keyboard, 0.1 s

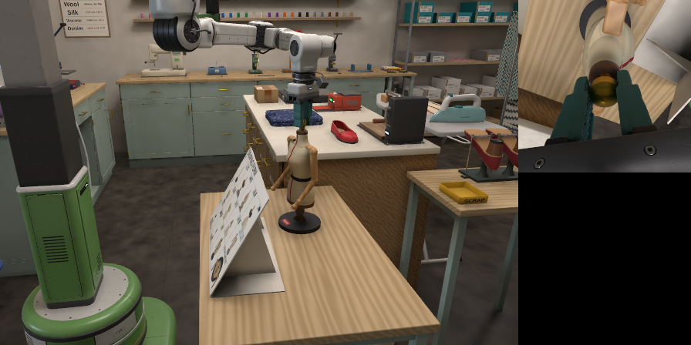R 133 298 1231, 1 100 0, -73 0 -69, 27. Base. Camera 654, 0 35 94, 100 1 0

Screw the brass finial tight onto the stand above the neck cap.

> z15
